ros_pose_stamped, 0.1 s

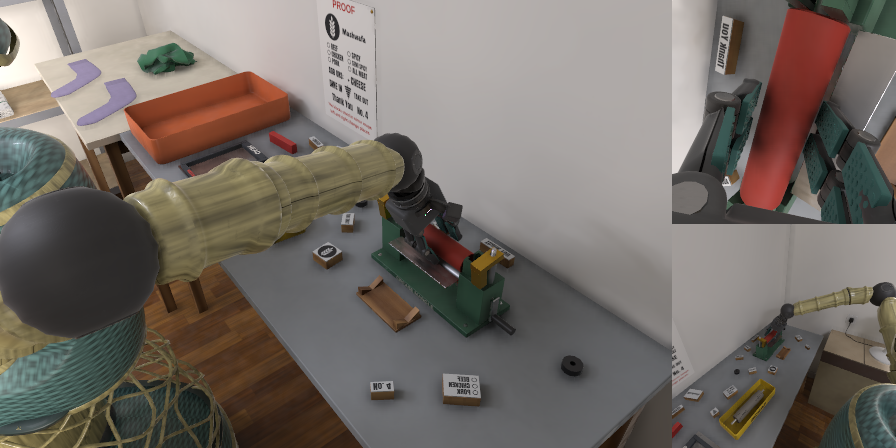R 790 60 109, 36 29 -89, -70 -55 -46, 48. Camera 692 -680 722, -9 79 -61, 100 6 -6
pose: {position: {x: 0.7896, y: 0.0604, z: 0.1088}, orientation: {x: -0.873, y: 0.427, z: -0.100, w: 0.213}}
gripper: {position: 0.0481}

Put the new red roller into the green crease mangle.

pose: {position: {x: 0.7851, y: 0.0566, z: 0.1195}, orientation: {x: -0.873, y: 0.427, z: -0.100, w: 0.213}}
